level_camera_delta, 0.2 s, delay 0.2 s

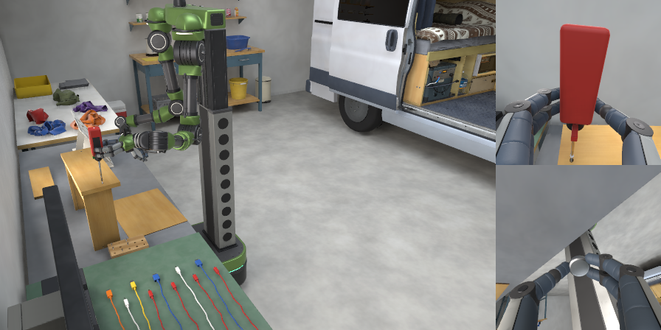R -628 973 2150, 57 82 2, 15 -13 98, 20, tips 0 -19 144, 12 18 145, -12 18 145. L -586 603 1408, -87 7 -49, -49 1 87, 35, tips 0 25 144, 12 -27 146, -12 -27 146. Base. Camera 1045, 0 43 90, 100 1 0

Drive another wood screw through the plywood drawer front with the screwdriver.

R500500499500500500485t500541474i500467483m500466481 L500515499502501498485t500458475i500536484m500536484 B500500500
